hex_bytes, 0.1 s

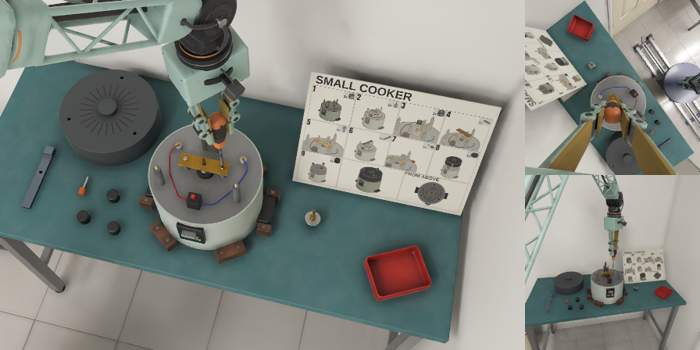R -84 1024 601, 2 100 -2, -85 1 -53, 32. Base. Camera 2141, 0 90 44, 100 0 0

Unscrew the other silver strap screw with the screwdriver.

8038097FA8187FB613FFA800800800
